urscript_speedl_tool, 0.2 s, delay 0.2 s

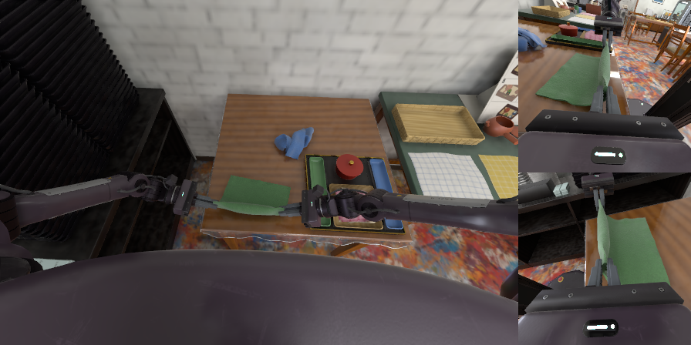R 81 666 233, -87 50 7, 13 9 99, 8. L -155 670 259, 94 31 -12, -11 -8 -99, 5. Base. Head 3 60. Camera 1433, 0 87 50, 100 0 0

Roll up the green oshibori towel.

speedl(in_tool([0.093, 0.048, -0.059, 0.17, -0.02, 0.40]), a=5) # right
rq_move(239) # right
speedl(in_tool([0.103, -0.035, -0.030, 0.00, 0.01, -0.43]), a=5) # left
rq_move(242) # left
set_base([0.000, 0.000, 0.00])
set_head([0.00, 0.00])
